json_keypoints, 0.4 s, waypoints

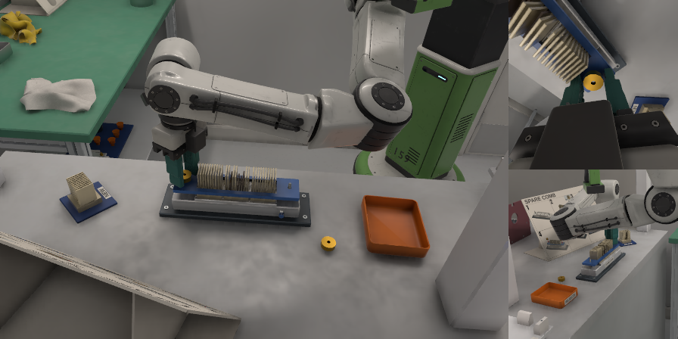R 822 80 81, 0 0 -100, 90 43 0, 33. Base. Camera 1036 653 608, -42 -64 -65, -85 52 4
{"arm": {"points": [822.2, 80.7, 201.2, 798.5, 69.1, 81.3, 845.9, 91.9, 81.2]}, "base": [0.0, 0.0, 0.000]}

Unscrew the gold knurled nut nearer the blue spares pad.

{"arm": {"points": [822.5, 80.9, 223.5, 798.7, 69.4, 103.5, 846.3, 92.1, 103.4]}}
